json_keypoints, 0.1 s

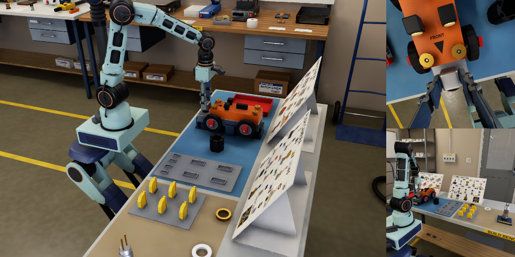R 382 193 120, -1 0 -100, 0 -100 0, 37. Base. Camera 883 -1155 848, -33 79 -51, 93 37 -3
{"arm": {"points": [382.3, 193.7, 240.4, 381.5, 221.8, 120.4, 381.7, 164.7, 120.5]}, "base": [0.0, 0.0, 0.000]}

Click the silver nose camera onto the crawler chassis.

{"arm": {"points": [384.4, 193.7, 243.4, 383.4, 229.3, 123.3, 383.7, 157.2, 123.6]}}
